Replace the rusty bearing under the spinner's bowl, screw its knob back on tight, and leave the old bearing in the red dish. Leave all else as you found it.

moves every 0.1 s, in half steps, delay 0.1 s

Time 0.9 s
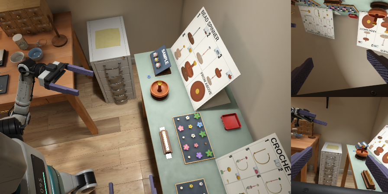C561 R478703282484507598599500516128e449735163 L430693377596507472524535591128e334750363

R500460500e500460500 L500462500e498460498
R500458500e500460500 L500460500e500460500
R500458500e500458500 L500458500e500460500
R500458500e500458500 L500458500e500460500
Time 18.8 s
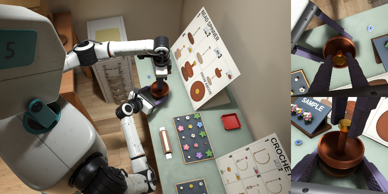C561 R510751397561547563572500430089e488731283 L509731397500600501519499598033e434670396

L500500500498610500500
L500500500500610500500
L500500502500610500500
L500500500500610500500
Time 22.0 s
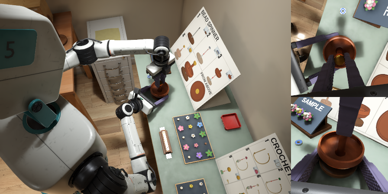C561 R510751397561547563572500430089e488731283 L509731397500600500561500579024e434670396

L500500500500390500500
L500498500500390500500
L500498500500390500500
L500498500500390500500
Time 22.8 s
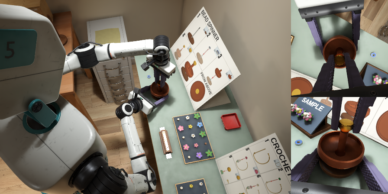C561 R510751397561547563572500430089e488731283 L509731397500600500415500553024e434674395

L500498500500390500500
L500498500500390500500
L500498500500390500500
L500498500500390502500
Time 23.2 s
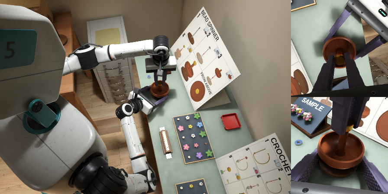C561 R510751397562547563572500430089e488731283 L509731397500600500401500483024e434675394

L500498500500390502500e504510488
L500498500500398500500
L500498500500436500500
hold
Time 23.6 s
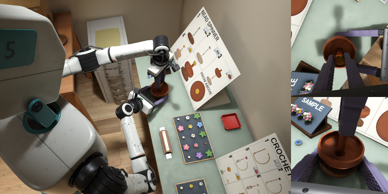C561 R510751397561547563572500430089e488731283 L509731397500600500444500417024e435678392

L500498500500496500500
hold
hold
hold
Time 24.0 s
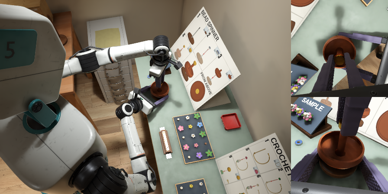C561 R510751397561547563572500430089e488731283 L509731397500600500453500412024e435678392

hold
hold
L498496498
hold
hold
hold
L500498500500500500510
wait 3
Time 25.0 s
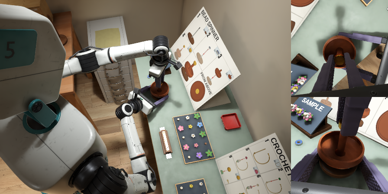C561 R510751397562547563572500430089e488731283 L508731397501600500453500412030e434678392

L500500498500508502500
L500502500500546502500
L500500500500588500500
L498500502500606498500
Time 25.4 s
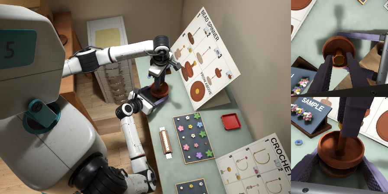C561 R510751397561547563572500430089e488731283 L509730396500600500441500420034e435677392

L500500500500610500500
L500500500500610500500
L500500500500610500500
L500500502500610500500e497494504
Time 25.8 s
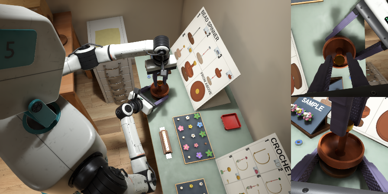C561 R510751397561547563572500430089e488731283 L508730396500600500401500488034e434675394

L500500500500610500500
L500500500498610500500
L500500502498610500500
L500500500500610500500
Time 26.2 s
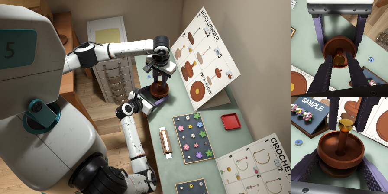C561 R510751397561547563572500430089e488731283 L508730397499600500432500573034e434672395

L500500498500610498500
L502500500500610498500
L500500502500610500500e500500500
L500500500500610502500
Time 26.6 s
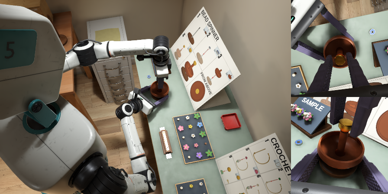C561 R510751397561547563572500430089e488731283 L508731396500600500498500600034e433671396

L500500500500610500500
L500498500500610500500
L500500500500610500500
L502500500498610500500
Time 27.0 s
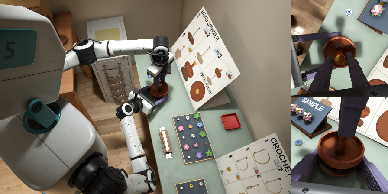C561 R510751397561547563572500430089e488731283 L508730397500600501573500568034e433670397

L500500502500610500500
L500500500500610500500
L500500498500602500500
L500500500500564500500
